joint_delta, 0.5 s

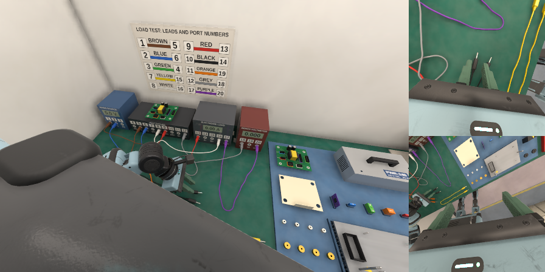R joints 130 43 -75 104 -61 115 -110, 377 -210 494, 0 0 -100, 0 -100 0, 110. L joints 11 46 -21 130 54 -74 -26, 325 202 57, 20 -46 -87, -92 -39 -1, 24. Torso joints 492. Base. Head 28 47. Camera 118 37 616, 60 31 -73, 46 -89 0

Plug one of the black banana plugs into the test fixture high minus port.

L478496496470485536481500 B500500500
